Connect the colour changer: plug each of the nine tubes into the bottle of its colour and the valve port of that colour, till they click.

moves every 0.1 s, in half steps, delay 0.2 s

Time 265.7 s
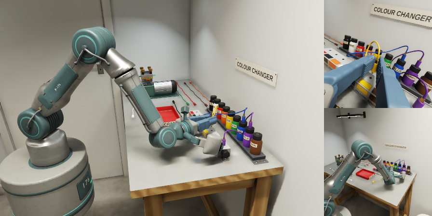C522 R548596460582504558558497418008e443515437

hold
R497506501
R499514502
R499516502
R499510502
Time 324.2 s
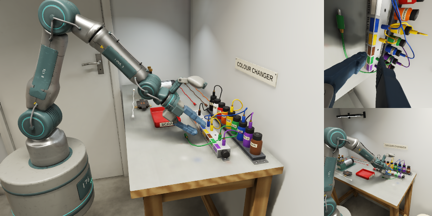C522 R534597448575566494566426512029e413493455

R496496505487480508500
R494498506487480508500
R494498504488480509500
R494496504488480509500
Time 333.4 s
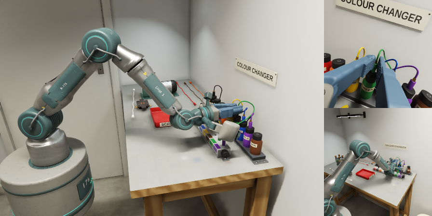C522 R573586461594502535535499406008e447516447

R497522501
hold
R497520501
hold
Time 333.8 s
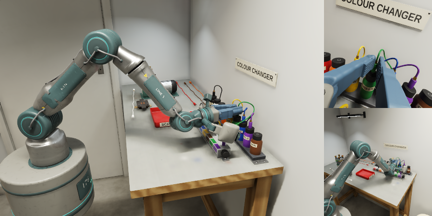C522 R573587461594500535535499406008e448518447

hold
R499528502
R497536501
R500544500
R500550500
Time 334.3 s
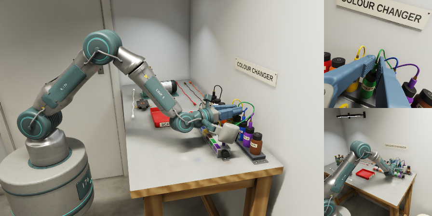C522 R573587461594500535535499406008e448518447

R499542502
R501540503
R502522501
R500504500
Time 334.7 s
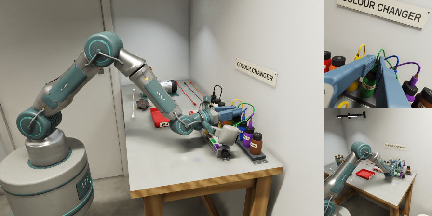C522 R573588461594498535535499406008e450520447

R500496500
R498492499
hold
hold
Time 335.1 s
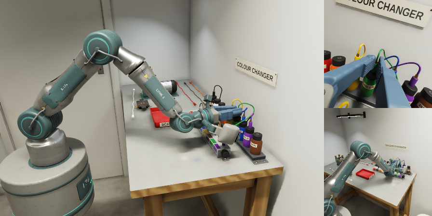C522 R573588461594502535535500406008e448518447

R498492499500500500510
R498492499500500500507
hold
hold
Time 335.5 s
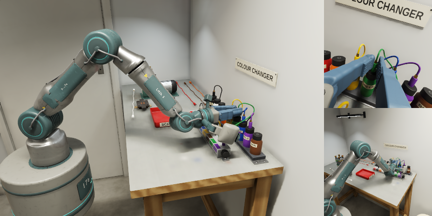C522 R573588460594502535535500406017e447517447

hold
R497498501
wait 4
R497498503
hold
hold
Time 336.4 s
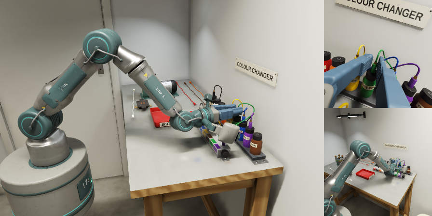C522 R573587461594502535535500406015e447517447

hold
R474494490495500515500
R444490478487500529500
R407476464482500543500
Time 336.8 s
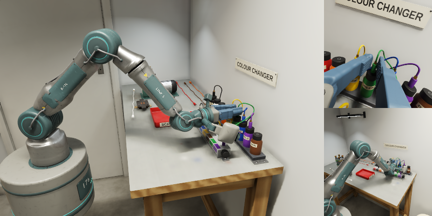C522 R572588460594506535535500406015e445515447

R389472460482500551500
R388464457485502548500
R404464461493508542515
R435472474523528536500
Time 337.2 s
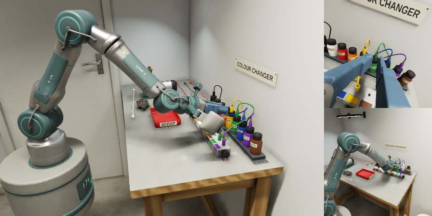C522 R554583454588535532535500406015e429502447

R459482489553550530500
R462490505571562528500
R451490516573564527500
R440490529573564527500
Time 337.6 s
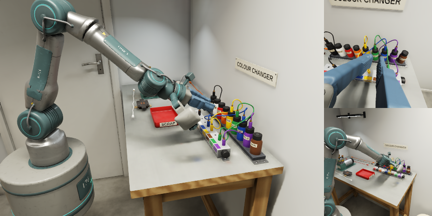C522 R542579450584549522509528404015e411493449

R432496546573562527500
R430502564571560526500
R431504577565554526500
R444508578554544522500
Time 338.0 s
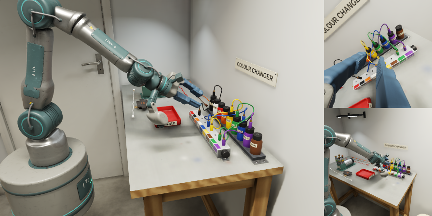C522 R529577457582555512462569439030e399489454

R460510570541534515500
R470514566536528513500
R473516575536528513500
R473520599541536515500
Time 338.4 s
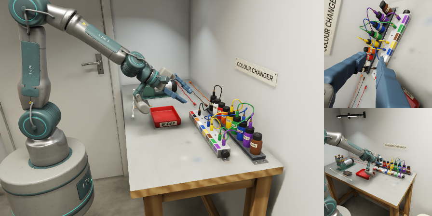C522 R519579472577563508439577482030e390487458

R476526619548546515500
R486530631552552515500
R497534631554554515500
R510534629558560517500
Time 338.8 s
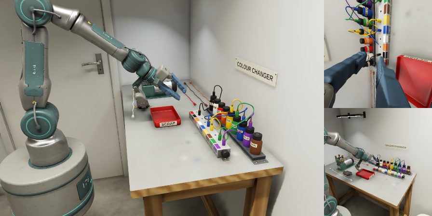C522 R515583493573568507433570523030e391487462

R519534624560568516500
R527534612562574516500
R532532599563578514500
R534530587561578514500
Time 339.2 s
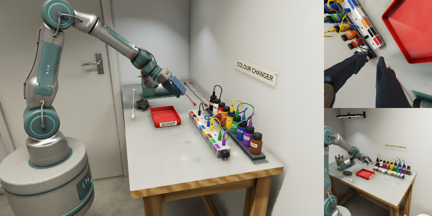C522 R518590519568574503450543575030e403491474

R535528579560578516500
R537526569558580515500
R537524562558580515500
R535524555557580514500
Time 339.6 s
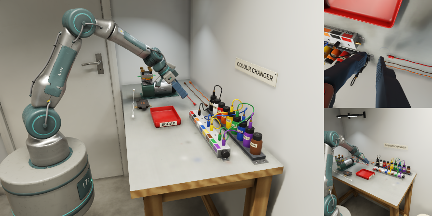C522 R526597537560580500501500600030e417500487

R536522547556582516500
R534522540553582517500
R530522534551582518500
R522520527548580520500
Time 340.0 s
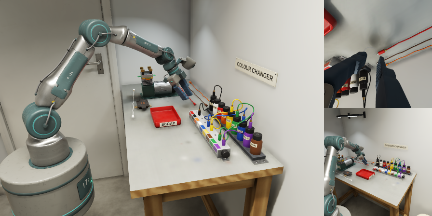C522 R534603548549587500557467575030e428511496

R517516519542570519500
R513512511528546512500
R509508505515524505500
hold
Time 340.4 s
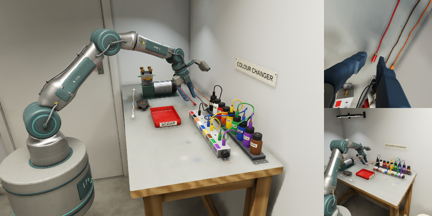C522 R539608554538592505590462522030e437520500

hold
hold
hold
R498498499
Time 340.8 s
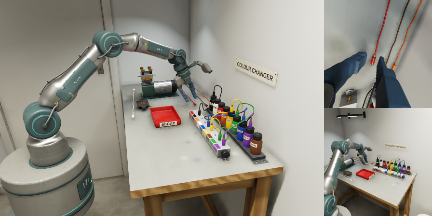C522 R540609554537592507591462515030e439522500

R499498497
R499496496
hold
hold
hold
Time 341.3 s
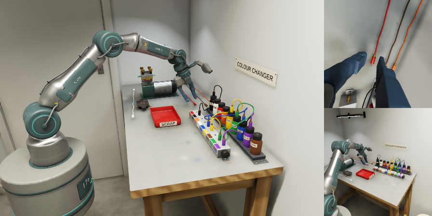C522 R540609554538592507591462515030e439522500

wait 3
R503510499500498500481
R506524500500496500500
R508532501500496500500
R508528501
R504522499
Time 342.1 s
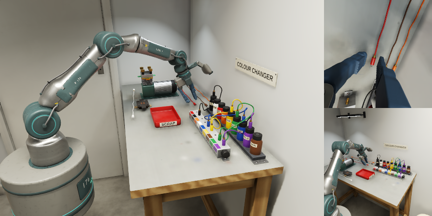C522 R541611554537593507591462517029e440523500

R501516498
R498512499
R496510499500500500489
R498508499
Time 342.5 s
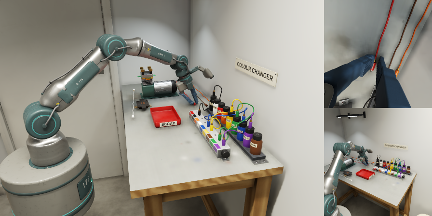C522 R542617555537593507591462517011e442526501

R497510497
hold
hold
hold
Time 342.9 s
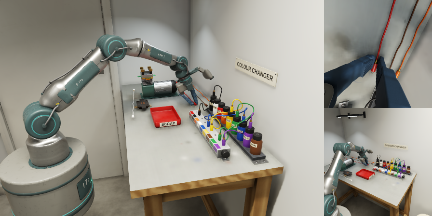C522 R542618555538592507591461517008e442526501

R497492497
R497468497504502501500
R497430497518510496500
R493398495538520490500
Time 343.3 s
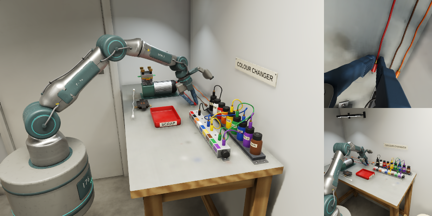C522 R542618555538592507591462517008e442526501

R492380493550528486500
R492374493552532485500
R493368491553532483500
R490362486550528480500
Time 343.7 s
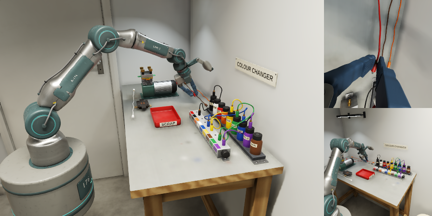C522 R542600554545587522589455497008e434514493

R484360479544524478500
R477362475539520476500
R461370467532516476500
R443380458526514475500
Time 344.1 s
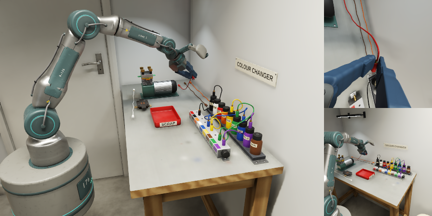C522 R540573552562568539578450462008e420500482

R423396449523512478500
R415416448521508482500
R430446458515504488500
R451470471509502493500
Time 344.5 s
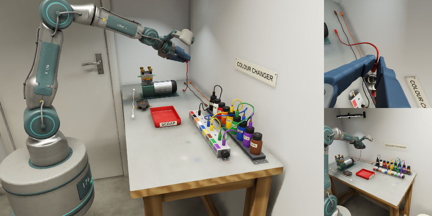C522 R529548544577547544564448444008e399490471

R465484479506502496500
R465486479506504496500
R463484478506504496500
R461482479506504496500
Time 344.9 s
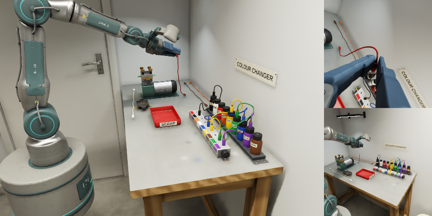C522 R517540537581538545559449438008e386486463

R440478467509504493500
R408476448515504488500
R389482430519506488500
R392494422521508489500
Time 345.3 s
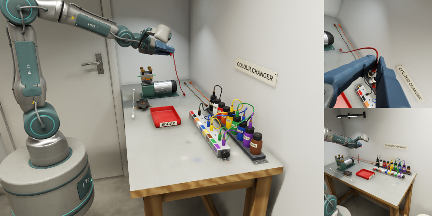C522 R509537532583532545555450434008e376485458

R429522425518514496500
R473552433516518504500
R529578449516522510500
R571590464519526513500
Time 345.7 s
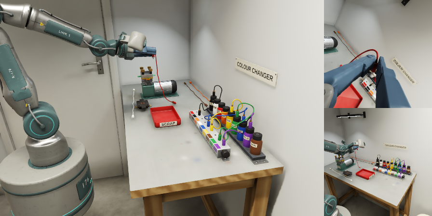C522 R488536517588519543547456424008e356488445

R597594480521528512500
R605590487523530508500
R605586491524532504500
R603586493525534503500
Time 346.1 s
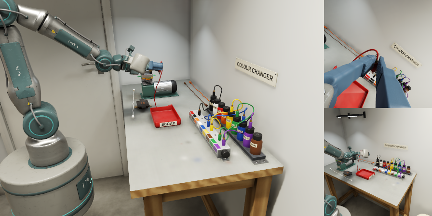C522 R499554509593521531536470412008e370485454

R598588493525536496500
R596590492525538490500
R588592492522536487500
R577592492517530487500
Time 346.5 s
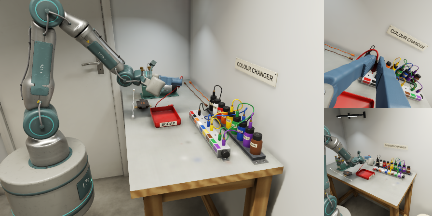C522 R521572507597519512514487402008e401490470

R555578495510520489500
R533558497
R513530498
hold
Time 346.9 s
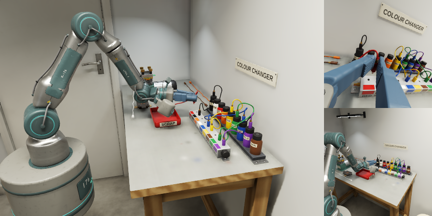C522 R537591505599510493493500400008e426505485

R498500499
R498498499
hold
hold
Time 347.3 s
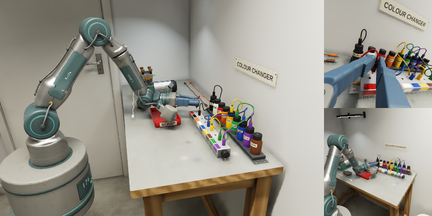C522 R539595505599509492492500400008e430508487

hold
hold
hold
hold
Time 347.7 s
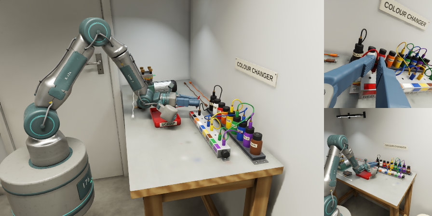C522 R539596505599509492492500400008e431509487

R499506502
R499516502
R499518502
R498512499
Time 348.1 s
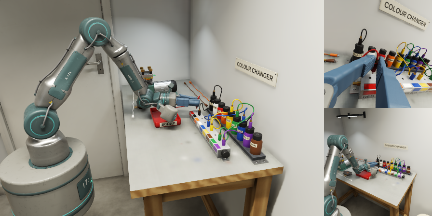C522 R539596506599510492492500400008e431509488

R498508499
R499508497
R499510497
R499512497
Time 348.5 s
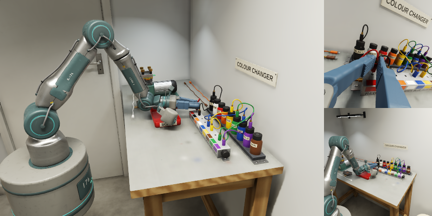C522 R539600506599509492492500400008e433511489

R498514499
R498518499
hold
R498516499501500504500
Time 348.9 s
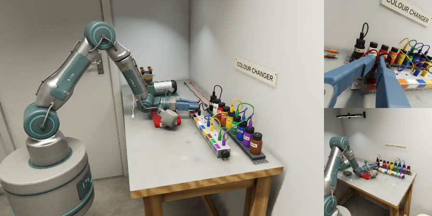C522 R540601506599508492492500400008e435513490

hold
hold
R496522499
R496526499
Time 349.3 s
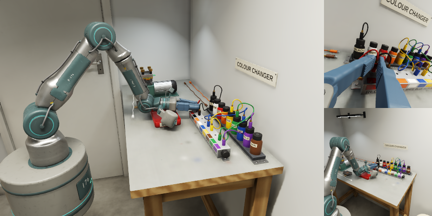C522 R540601506599508492492501400008e435513490

R496532499
R496536499
R498534499
R498528499
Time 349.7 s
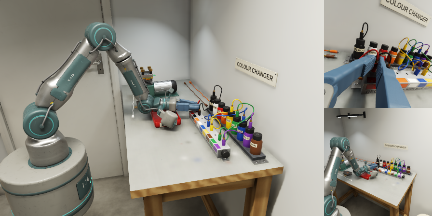C522 R539602506599507492492501400008e436514490

R498514499
R498500499
R498494499
R498490499
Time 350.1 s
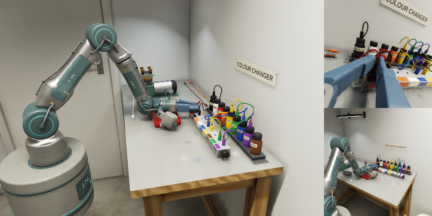C522 R539602506599507492492501400008e436514491

hold
hold
R496496499
hold
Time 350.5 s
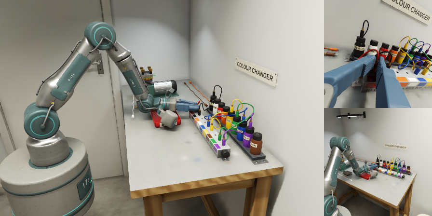C522 R539602506599510492492500400008e434513490

R496496499500500500500
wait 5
R498496499500500500510
R498496499500500500505
hold
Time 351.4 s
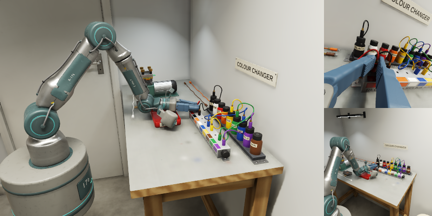C522 R539602506599510492492500400008e434513490

hold
R499498497
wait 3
R494496500502500501500
R473488499503500510500
R452480502499498521517
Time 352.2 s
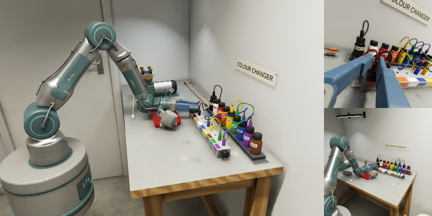C522 R539602506599510492492499400013e434513490

R444474507479488529500
R452478515457474531500
R461484524440458531500
R468488531433448533500
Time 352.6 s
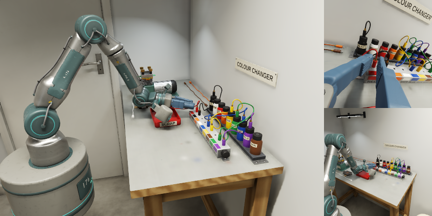C522 R532599507597522494495494400021e425505486

R469492538431442530500
R471494545434436525500
R472496554437430522500
R473498556440428519500
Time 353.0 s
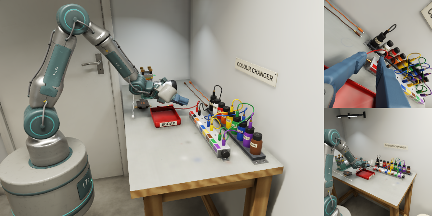C522 R525597513589544511533454418030e413496478

R474500554448430515500
R477502551455434511500
R477502551458430510500
R477504558461422509500
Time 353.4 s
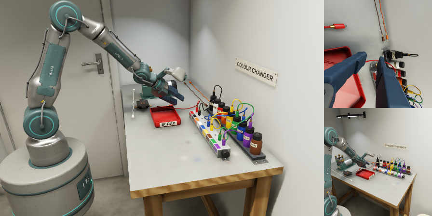C522 R520598525571564527570435469030e410494475

R477504564464414506500
R478508560466410505500
R480510550470410502500
R482514544472408501500
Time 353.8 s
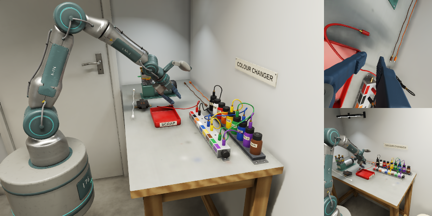C522 R516600536548579539574440529030e414496476

R484516539477406500500
R484516532479406499500
R484516526485408501500
R484518520489410500500
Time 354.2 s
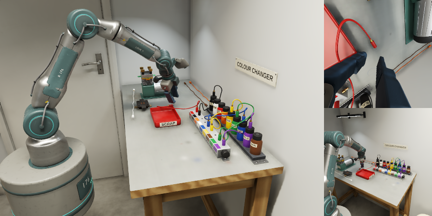C522 R513603545520588543537453580030e424502481

R488518515493426502500
R490514509496450501500
R492508504499474502500
R496502501
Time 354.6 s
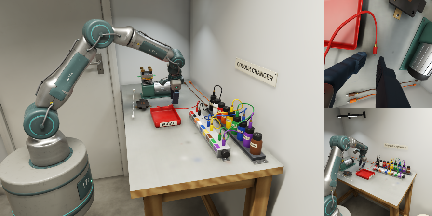C522 R510607550494592538483462591030e435511487

hold
hold
R498498499
hold
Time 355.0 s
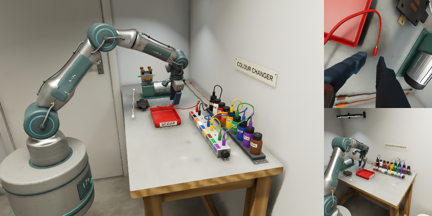C522 R510608551489593536472462588030e437514488

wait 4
R497512501500500500481
R498524506
R497532508
R495528507
R496522505
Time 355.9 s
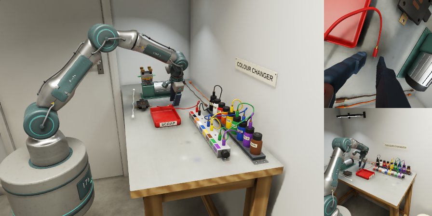C522 R510611552489593536473462588027e438515489

R497516501
R499512497
R497508497
hold
